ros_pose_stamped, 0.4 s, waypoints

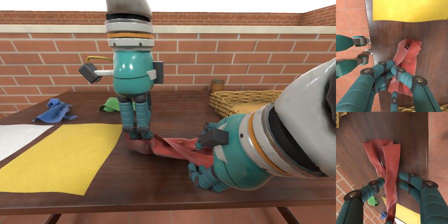R 365 -67 62, 56 19 -81, -83 22 -52, 31, tips 0 -24 145, 12 23 147, -12 24 147. L 380 49 114, 1 0 -100, 100 -7 1, 0, tips 0 5 145, 12 -2 147, -12 -1 147. Base. Head 0 29. Camera 199 0 260, 88 0 -48, 0 -100 0
right_pose: {position: {x: 0.3647, y: -0.0674, z: 0.0620}, orientation: {x: -0.616, y: 0.724, z: -0.113, w: 0.288}}
right_gripper: {position: 0.0307}
right_thumb: {thumb_x: 0.0000, thumb_y: -0.0243, thumb_z: 0.1452}
right_index: {index_x: 0.0115, index_y: 0.0232, index_z: 0.1467}
right_middle: {middle_x: -0.0115, middle_y: 0.0238, middle_z: 0.1466}
left_pose: {position: {x: 0.3801, y: 0.0486, z: 0.1141}, orientation: {x: 0.731, y: 0.682, z: 0.001, w: 0.004}}
left_gripper: {position: 0.0000}
left_thumb: {thumb_x: 0.0000, thumb_y: 0.0050, thumb_z: 0.1453}
left_index: {index_x: 0.0115, index_y: -0.0024, index_z: 0.1472}
left_middle: {middle_x: -0.0115, middle_y: -0.0008, middle_z: 0.1466}
base: {forward: 0.0000, left: 0.0000, turn_left: 0.000}
head: {pan: 0.001, tilt: 0.500}

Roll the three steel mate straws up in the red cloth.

right_pose: {position: {x: 0.3671, y: -0.0621, z: 0.0547}, orientation: {x: -0.577, y: 0.704, z: -0.152, w: 0.385}}
right_gripper: {position: 0.0308}
right_thumb: {thumb_x: 0.0000, thumb_y: -0.0236, thumb_z: 0.1452}
right_index: {index_x: 0.0115, index_y: 0.0233, index_z: 0.1467}
right_middle: {middle_x: -0.0115, middle_y: 0.0240, middle_z: 0.1466}
left_pose: {position: {x: 0.3800, y: 0.0485, z: 0.1145}, orientation: {x: 0.731, y: 0.682, z: 0.001, w: 0.004}}
left_thumb: {thumb_x: 0.0000, thumb_y: -0.0083, thumb_z: 0.1386}
left_index: {index_x: 0.0115, index_y: 0.0088, index_z: 0.1419}
left_middle: {middle_x: -0.0115, middle_y: 0.0090, middle_z: 0.1415}
